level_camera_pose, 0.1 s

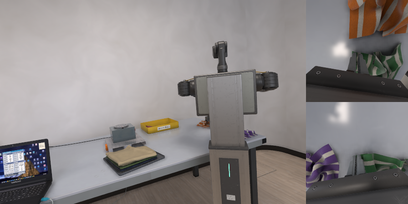R 592 532 1610, 0 100 0, -63 0 77, 2. L 541 532 1759, 0 100 0, 97 0 24, 7. Base. Camera 545, -1 12 99, 99 11 0
R648633653500600500437500577002 L635633690500600500597500524007 B500500500

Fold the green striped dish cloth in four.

R648634653500600500437500577000 L635634690500600500597500524007
